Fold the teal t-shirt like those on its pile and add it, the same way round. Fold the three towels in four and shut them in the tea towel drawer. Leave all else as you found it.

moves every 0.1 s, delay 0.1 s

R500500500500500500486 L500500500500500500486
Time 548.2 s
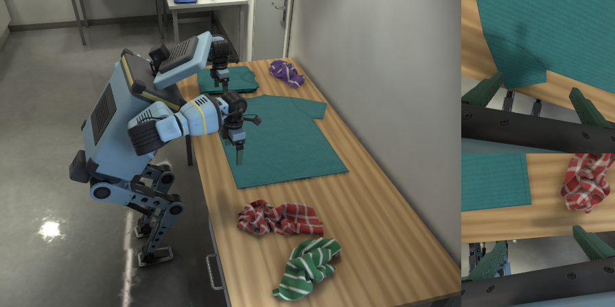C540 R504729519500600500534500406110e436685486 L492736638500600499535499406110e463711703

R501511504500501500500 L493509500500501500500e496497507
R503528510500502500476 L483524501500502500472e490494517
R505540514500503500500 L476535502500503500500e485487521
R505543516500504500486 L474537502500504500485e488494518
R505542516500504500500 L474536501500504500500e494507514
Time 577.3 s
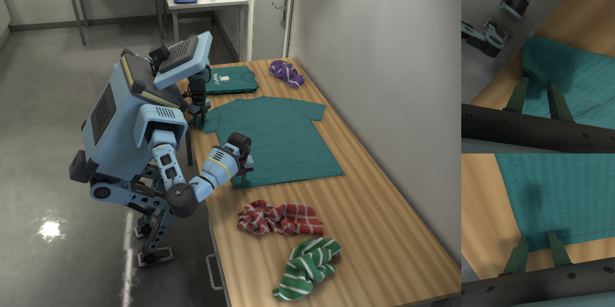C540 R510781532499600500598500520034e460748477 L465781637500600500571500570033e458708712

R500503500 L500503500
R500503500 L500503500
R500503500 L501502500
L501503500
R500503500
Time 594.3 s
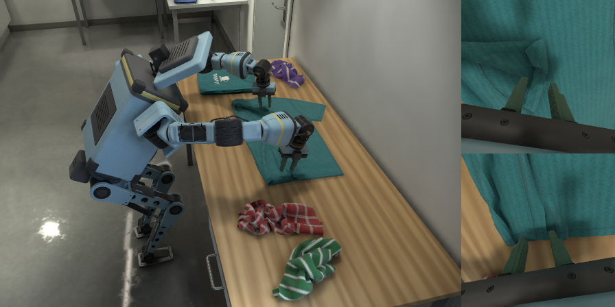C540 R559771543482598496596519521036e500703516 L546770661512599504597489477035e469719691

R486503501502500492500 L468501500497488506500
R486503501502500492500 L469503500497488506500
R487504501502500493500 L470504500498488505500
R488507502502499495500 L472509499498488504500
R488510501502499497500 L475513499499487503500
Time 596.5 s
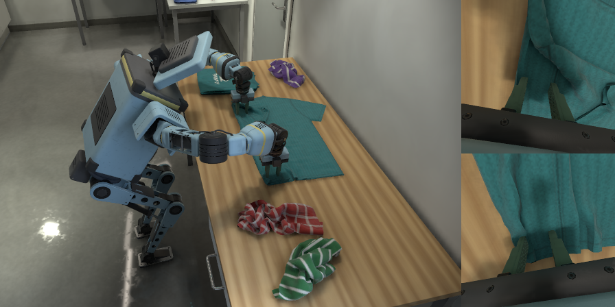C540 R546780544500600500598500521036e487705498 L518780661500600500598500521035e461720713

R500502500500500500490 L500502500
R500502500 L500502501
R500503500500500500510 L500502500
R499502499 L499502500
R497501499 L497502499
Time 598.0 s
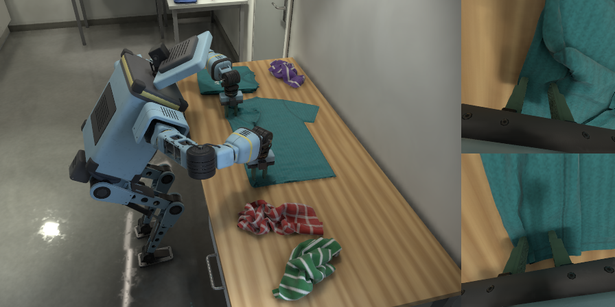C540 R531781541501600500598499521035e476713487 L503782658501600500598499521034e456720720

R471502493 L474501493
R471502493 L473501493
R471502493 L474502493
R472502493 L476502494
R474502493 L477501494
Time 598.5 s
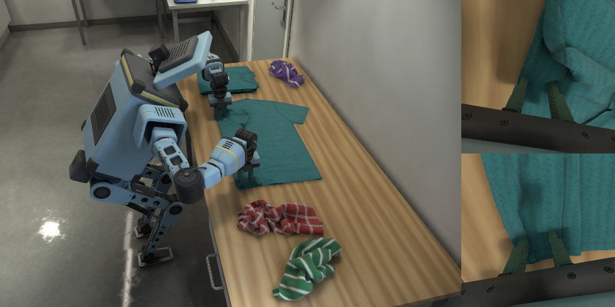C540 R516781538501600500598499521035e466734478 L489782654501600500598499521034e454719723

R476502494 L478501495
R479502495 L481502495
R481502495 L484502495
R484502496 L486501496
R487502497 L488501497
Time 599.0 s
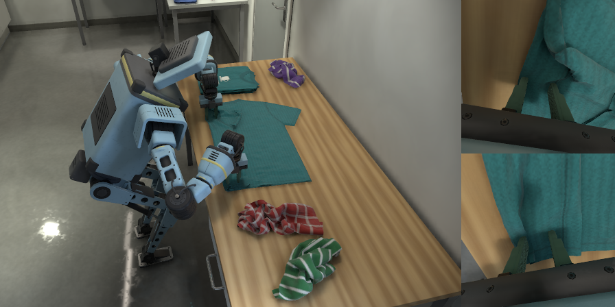C540 R504781535501600500598499522034e458753478 L478782652501600500598499521034e452719725

R491502498 L492502498
R495501498 L496502499
hold
R499502499
R499502500
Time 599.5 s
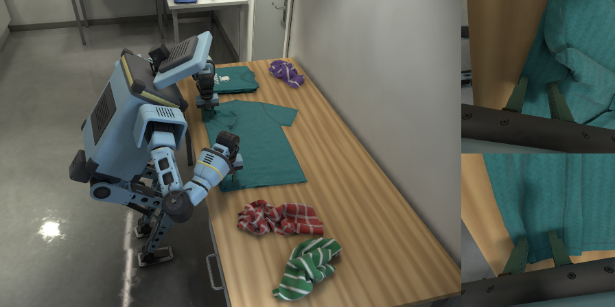C540 R500781534501600500598499522035e456757479 L474782651501600500598499521034e452719725

hold
R500499500 L500498500
R503484501e507480496 L503483501
R507470503e513462495 L508467503
R512469509e518454497 L515466508500502500500
R517478515500499500500e520452501 L521476515500504500500
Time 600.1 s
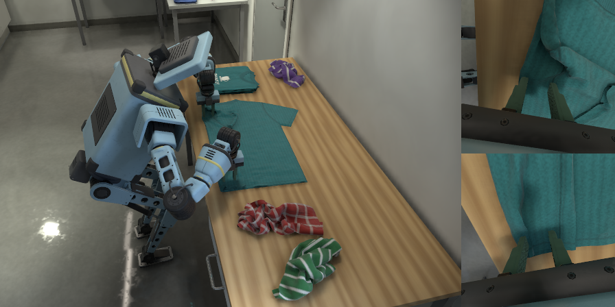C540 R501775535500600500598500522035e458749477 L475775652500600500598500521034e451715725

R523489520500498501500 L529488523500506501500
R527494524500498500500 L534493528500507500500
R528498525500498500500 L536498530500508500500
R529499526501497500500 L536499530500508500500e499504503
R529500526501497500500 L537499530500508500500e501502500
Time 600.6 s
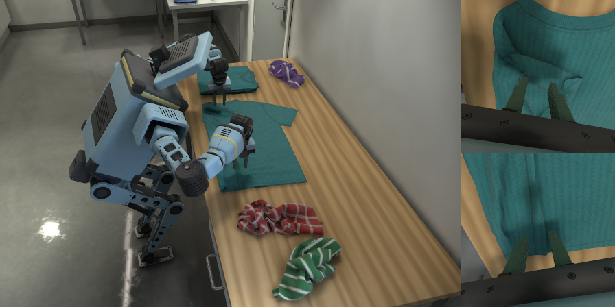C540 R514768545500600499597500524035e471722482 L491768664500600500600500510034e449715728

R529500526e524464528 L537498530500508499500e503502498
R529499525500498500500 L536499530500508499500
R529499525500497499500 L536499530500508499500
R528500525500497499500 L536500530501508500500
R529499526500498500500 L537498530501508500500
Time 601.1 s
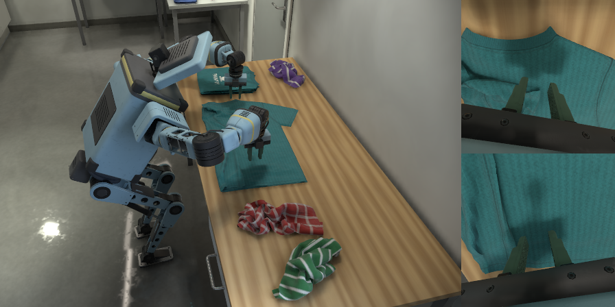C540 R529768559499600499596501529035e485703497 L511768679500600500600500495034e450717727

R529498526500498500500 L537498530500508500500
R528499525501498500500 L537499529500508499500
R527499524501498499500 L535499528500508499500
R526499522500498499500 L533498526501507499500
R517499516 L523498518501505499500
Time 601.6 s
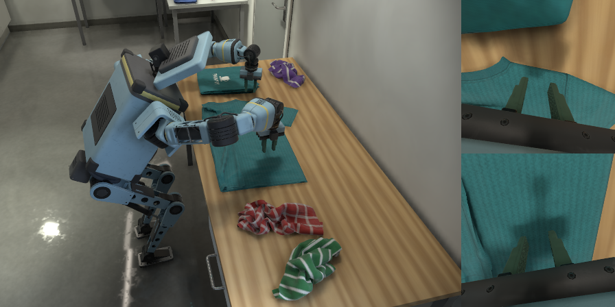C540 R545767572499600500595501533035e496698514 L531767695499600500598501480034e458719717

R507500507500499500500
L502500501
hold
hold
hold
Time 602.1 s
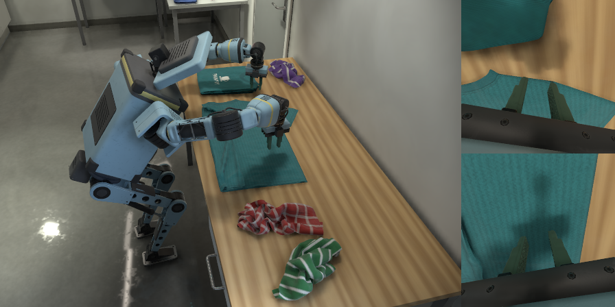C540 R550767576499600500594501534035e499698520 L537767700500600501597500476034e462719711

B503497498
B509491492
B518483485
L502501498 B525475479
B530470475
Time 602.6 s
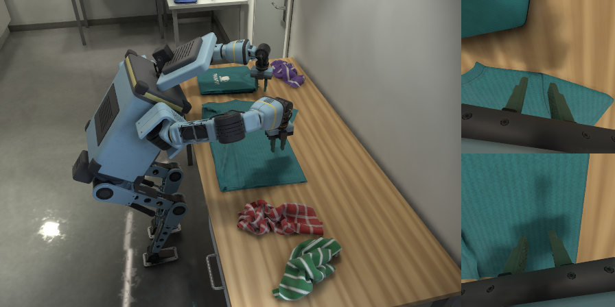C540 R555766569500600500595500531035e502698515 L546767692500600500596500473034e469719707

B532468473
B532468473
B529471475
B524476480
B517483486
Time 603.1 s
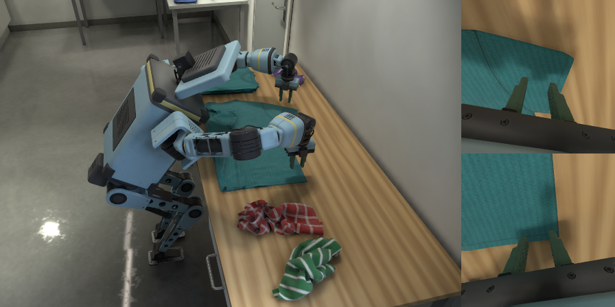C540 R572767542499600500598501522035e514698494 L575767666500600501593501464034e499719689

B509492493
hold
hold
hold
hold
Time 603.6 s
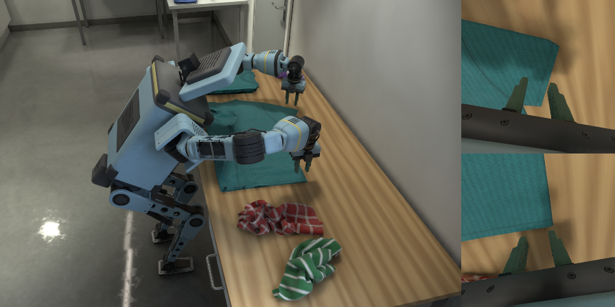C540 R574767537499600500598501520035e517698489 L580767661500600501593500462034e507719683

hold
hold
R500501501 L500501501
R500509502 L501509502
R500518503500501500503 L502518505500500500503
R500522504 L502523506
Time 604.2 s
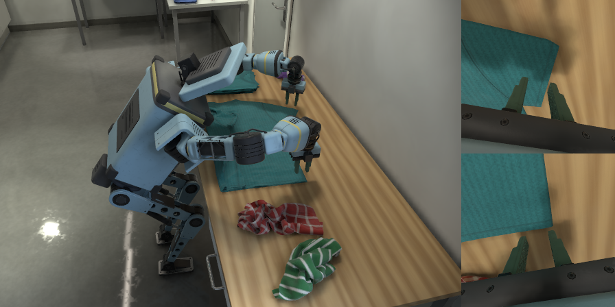C540 R575768537500600500598501520035e517698489 L581768661500600501593500462034e507720683

R501522505500501500500 L502522506
R501521505500501499500 L502522506
R500520504 L503520506499499500500
R500513502501501500500 L502513503
hold
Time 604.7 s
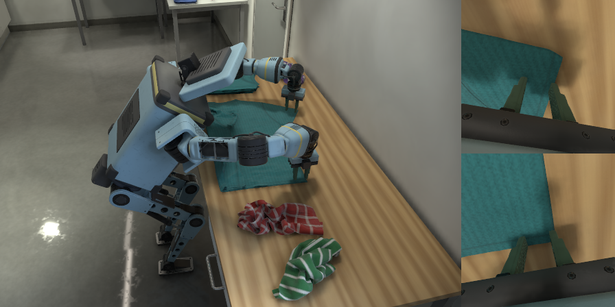C540 R575780539500600500598500518038e520702491 L582780664500600500593500463037e507726684

R500499500
hold
hold
hold
R500501500 L500501500
R500503500 L500503501
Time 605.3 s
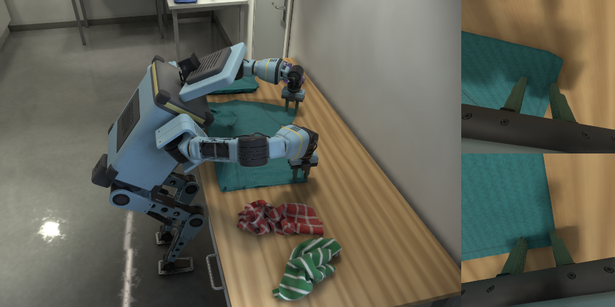C540 R575781540500600500598500518038e520702491 L582781664500600500593500463037e507727684

R500504500 L500504501
R500504500 L500504500
R500504500 L500504500
R500505500 L500504500
R500504500 L500504500
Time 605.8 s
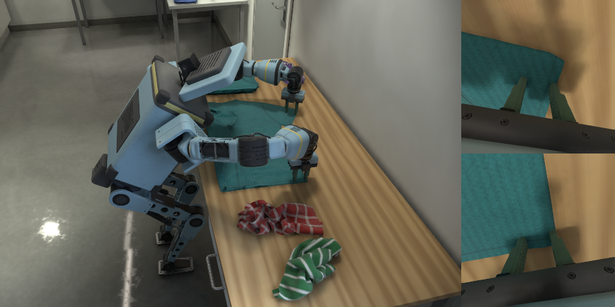C540 R575782540500600500598500518038e521703491 L582783664500600500593500463037e507728684

L500504500
L500505500
hold
R499504500500500500494 L500505500500500500494
L499505500
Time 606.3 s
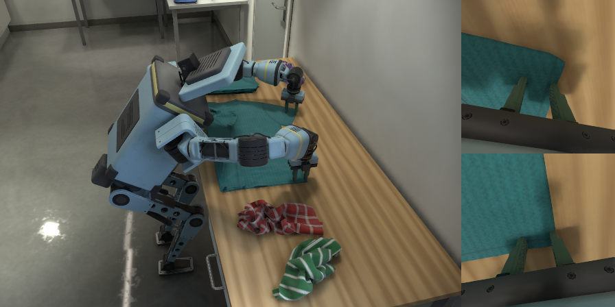C540 R575782540500600500598500518036e521703491 L582784664500600500593500463037e507728685

R499504499500500500495 L498504501500500501490
R498504499 L497504501
R497504499500500500496 L497504501500500500490
R497504499 L497505501
R497505499500500500495 L498504501500500501490
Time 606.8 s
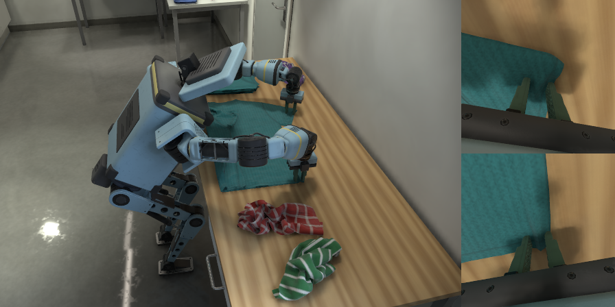C540 R574782540500600500598500518023e520703490 L581784665501600500593499463027e507728687

R497504498 L497504501500500501490
R498504498500500500495 L498505501500500501495
R497504498 L497505501
R498505499500500500496 L497504501500500501496
R497505499 L497505501
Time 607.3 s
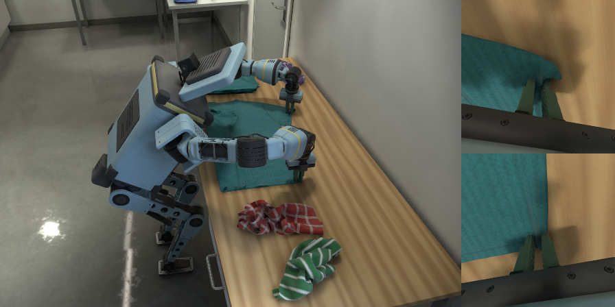C540 R573782539500600500598499518009e519702489 L580784665500600499593499463009e506728688

R497504499500500501497 L498505501500500500497
R497505499 L497505501
R497505499 L497504502
R497504499 L497504502
R497504499
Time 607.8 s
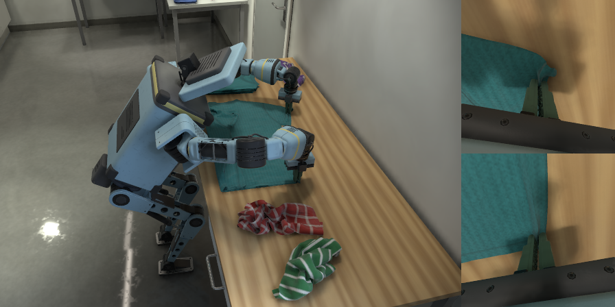C540 R572782539500600500598500518005e519702488 L579783665501600499593499463004e505728691

R498505499500500500490 L499505501
hold
hold
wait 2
R498501499 L498493500501497502500
R498497499 L496482500501494502500
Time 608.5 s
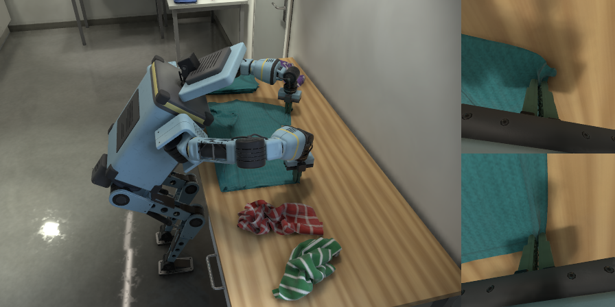C540 R571782539501600500598499518004e518702488 L578783666501600499593499463004e505728691

R498493498500501500500 L495475499501493501500
R497490499501501499500 L494474499501493501500
R497490499 L493475498500493501500
R497490499500500499500 L491475498500492500500
R496490500500500498500 L488477498500492500500
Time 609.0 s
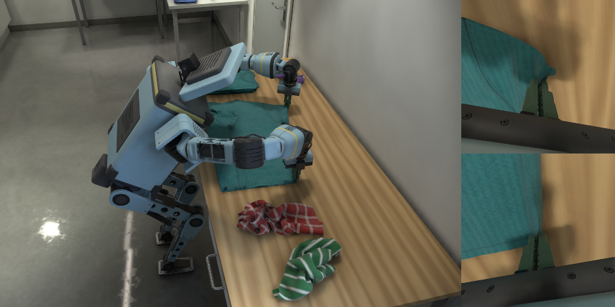C540 R570778538502600501599498517004e516701486 L575772665499600501597501475004e504722692

R495490499500500498500 L486477498500492500500
R494491498 L486478497500492500500
R494491499501500499500 L485479497500492500500
R494492499501500498500 L483482496500492501500
R493492499 L480482496500492501500
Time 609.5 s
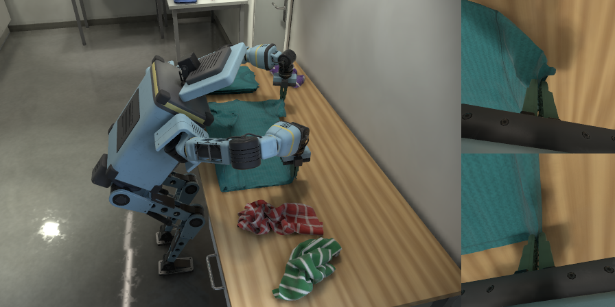C540 R567773538504600501598496517004e513698483 L568760664499600501599501489004e500716697

R492493498500500499500 L480483495500493500500
R492493498500500499500 L479485496500493500500
R491494498500500498500 L478487495500492501500
R491495499 L477488495499492501500
R491496498501500499500 L477489495499493500500
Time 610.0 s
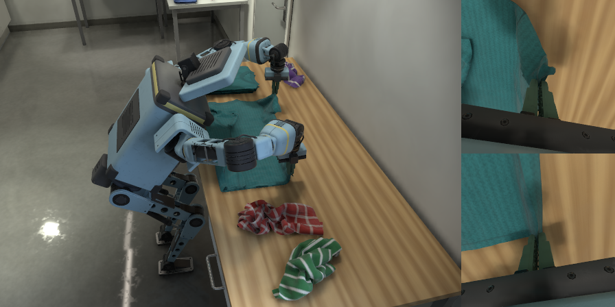C540 R563769537508600502598492517004e509697480 L557751662499600501600501504004e495712703

R491496498501500499500 L477491495500493500500
R490496498500500498500 L476492495500493501500e488492510
R490497498 L475493495500493501500
R490498498500500499500 L474495494500493500500
R490499498501500499500 L474497494500492500500
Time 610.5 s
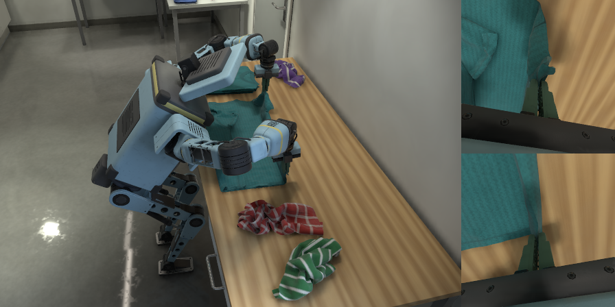C540 R558767536510599502598489517004e505697476 L544746660499600500599501517004e489708710

R490499498501500498500 L475498495500492500500
R489499498 L475500495500493501500
R489500498500500498500 L474502495500493501500
R490501498 L475504494500492500500
R490502498501500499500 L475505494500492500500
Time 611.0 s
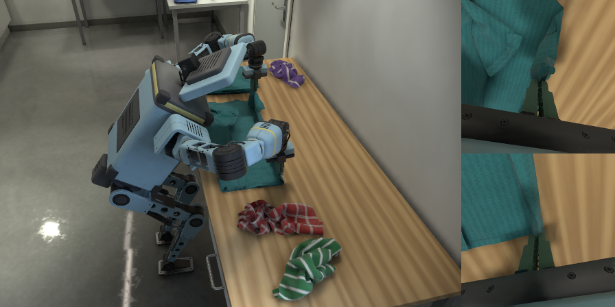C540 R552766535513599503598486517004e501698472 L530745657499600500595501531004e483708715

R491502498501500499500 L475507495500493501500
R490503498500500498500 L476508495499493501500e489499508
R490504499 L476510495499492500500
R491505499500500498500 L477511495500492500500
R492505498501500498500 L478514495500492500500
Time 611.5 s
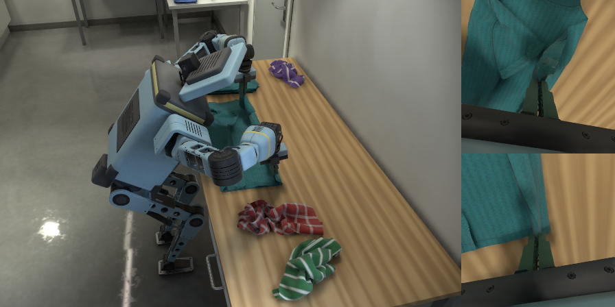C540 R547768535516599503597484517004e498701468 L517749655499600500590501544004e477708720

R492506498 L479515495500492501500
R492507498501500499500 L480516496500492501500
R492507499500500498500 L482518497500492500500
R493508499500500498500 L483520497500492500500
R494508499 L485521497500492500500
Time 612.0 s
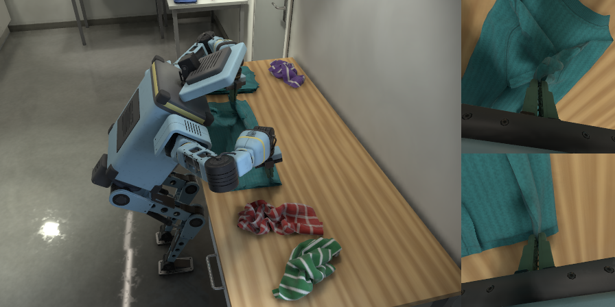C540 R542771534519598504597481517004e495704465 L506757653499600500582501557004e474711723

R495509499501500499500 L487522497500492500500
R495510499501500498500 L488523497500492500500e498506503
R496509499 L490522497500493500500e499505502
R498505499500500499500 L494513499500495500500
R500502500 L498504500
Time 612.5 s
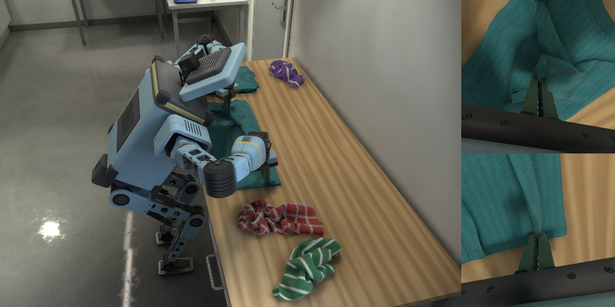C540 R539776533522597505596478517004e493708463 L498769652499600500573501568004e473714725

L500500500
hold
hold
L500500500
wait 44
L499501500
R500502500 L497505499500498501500
R500503500 L495509498500496503500
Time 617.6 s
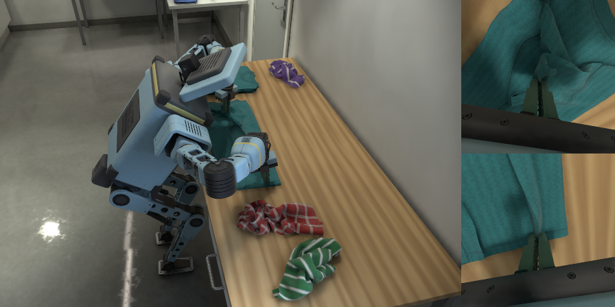C540 R539777533522597505596478517004e493708463 L498770652499600499572501570004e473715725

R500504500 L494511498499495503500
R500504500500500500530 L494512498499495503531
R500503500 L493510497500495503500
R499501500500500499524 L494506497500496502527
R496496499 L495499497
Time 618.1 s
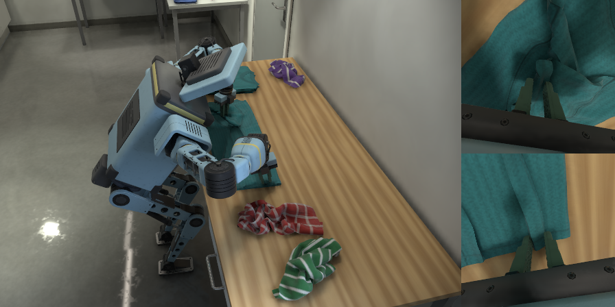C540 R539778533522597505596478517028e494708463 L495776650494600499565505575025e474718725

R494491498500500500500 L496493497
R494489498500500502500 L498489497
R496488499499500503500 L500488498
R497488499498500505500 L501488499
R498487499498500508503 L502488500500500501503
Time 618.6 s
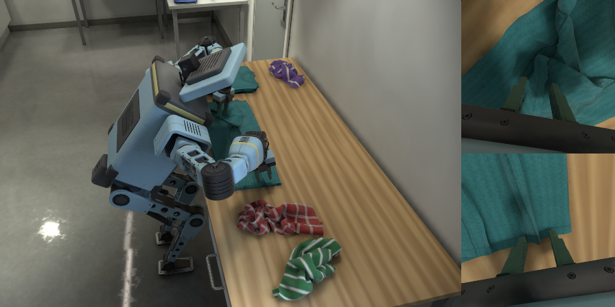C540 R537774533520598505596479517038e492708462 L493772649493600498564505577038e474716724

R498487499498501509500 L503488501
R498487500498500509500 L503488501500500500500
R498488500497500509500 L503488501
R498488499498500508500 L503489500e499492499
R498493500499500505500 L502493500
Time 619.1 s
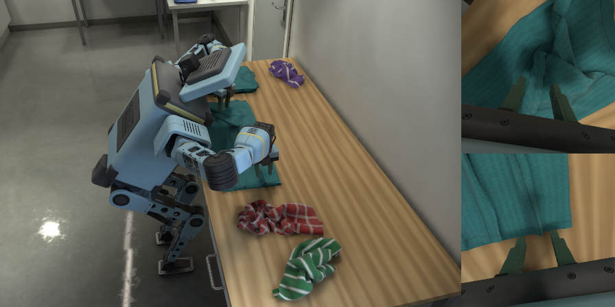C540 R536767532505600501598495517041e494701466 L494766649493600498564506577041e474713724

R499498500
hold
hold
R500499500
R500495500 L500496500e502506501
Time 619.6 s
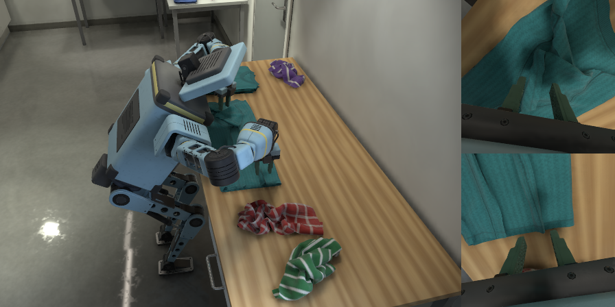C540 R535765533500600500598500517041e495699467 L495764649493600498564506577041e474712723

R500489500e497485502 L500489500e504508500
R500482500e495475503 L500482500e504504499
R500476500500500499500e494471503 L500477500500500499500e504500498
R500475500e495471503 L500475500e503497498
R500477500e496472503 L500477500e502493497
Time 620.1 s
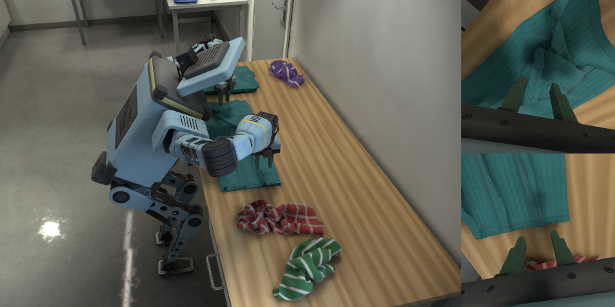C540 R535756532501600500598499517041e493691468 L495755649494600498564505577041e475713723

R500480500e497474503 L500479500e502491497
R500480500e497475503 L500480500e501490497
R500480500e497477502 L500480500e501490497
R500480500e498478502 L500481500e501490497
R501481500e498477502 L500482500e501489497
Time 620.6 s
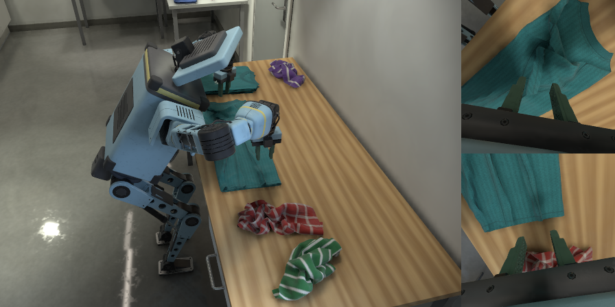C540 R535745533501600500598499517041e491677470 L495743649494600498564505577041e476709722

R501481500e498476503 L500481500e501489497
R500481500e498477502 L500480500e501490497
R500480500e498477502 L500480500e502491496
R500483500e499477503 L500484500e501493496
R500491500500500501500e501482503 L500491500500500501500e501498497
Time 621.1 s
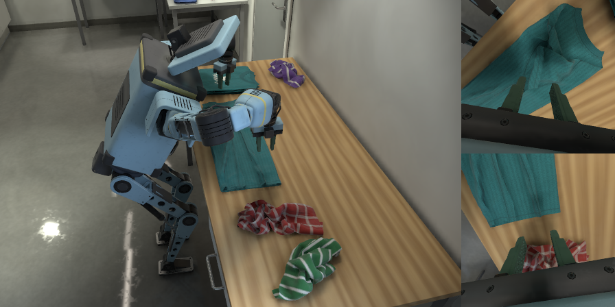C540 R535734533501600500598499517041e490664471 L495733649494600498564505577041e477703720

Le501504498
hold
hold
hold
hold
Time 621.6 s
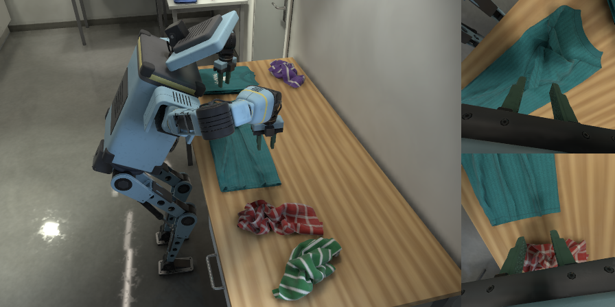C540 R535733533500600500598500517041e491659472 L495732649493600498564506577041e477704719

hold
R500500498500501500500
R500499496500503500500
R500499493500505500500
R500499491501508500500
R500500488501510499500
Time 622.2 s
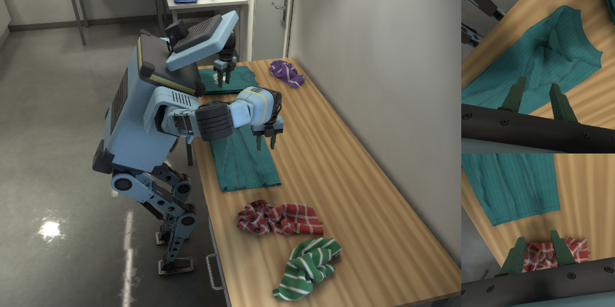C540 R535733531500600500599500513041e490660471 L495732649493600498564506577041e477703719

R499501485501512499500
R498501483502514500500e487508487
R497502482503517501500e485509486
R497503482503518501500
R496506482503519501500
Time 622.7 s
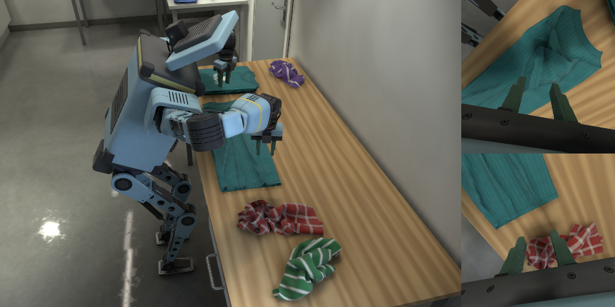C540 R534733523501600504599499489041e483665464 L495731649493600498564506577041e477703719

R495508484504521502500
R493510486505522503500e485523484
R493511489506522503500e485526485
R493513493506521504500
R492516498507521506500
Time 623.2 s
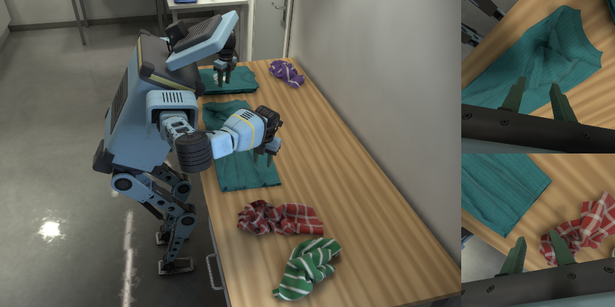C540 R531738515500599512587506452041e475677456 L495732649493600498564506577041e477703719

R492517503507521507500e495536491
R492518509507520507500e497539493
R492518515507518508500e503541497
R493517521506517509500e508541500
R493516526506515509500e512539505
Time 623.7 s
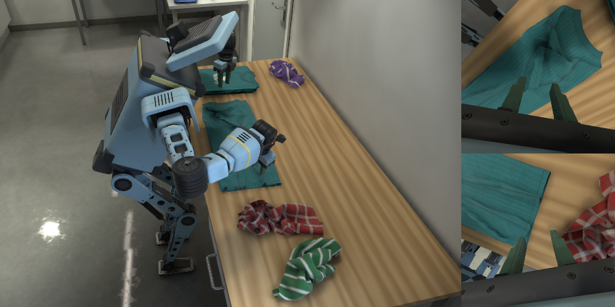C540 R527747518496596527562523425041e473697451 L495732649493600498564506577041e477704719

R494514532505513509500e517538509
R493512536504511510500e521535512
R494508539503510509500e525533517
R492507541501508508500e528529520
R492504541500506507500e530522523
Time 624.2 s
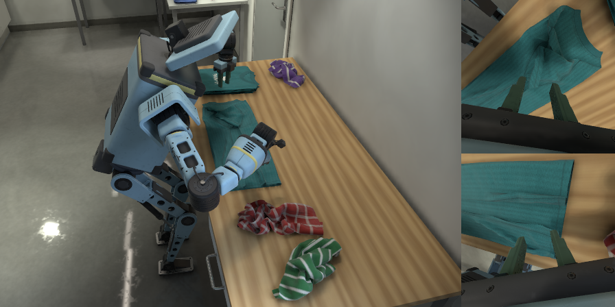C540 R524754535487592537538539416041e483717457 L495732649493600498564506577041e477703719

R491501541498505507500e533517526
R491499540497505505500e534512530
R489498538495503504500e533507529
R489497536494503502500e533502531
R489497533493503501500e532498532
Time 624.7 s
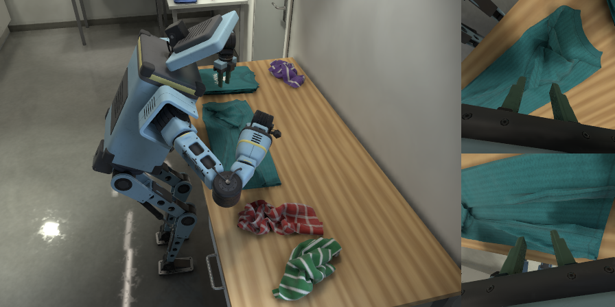C540 R520755557480592534525538411041e501726471 L495731649493600498564506577041e477703719

R489496529492502499500e530493532
R489496525492502498500e527489532
R490497521492502497500e524486531
R492497518492502496500e521486528
R493497515492502495500e519484527
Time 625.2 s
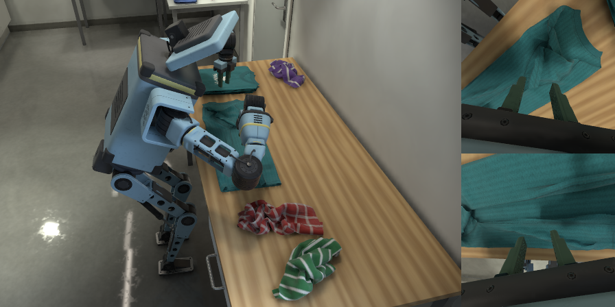C540 R515753571482596522522525406041e517722487 L495731649493600498564506577041e477703719

R493498513493502495500e516483525
R495498510493502494500e513485523
R496498508494502494500e511485521
R497499506495502495500e508486518
R498499504495502496500e507488514
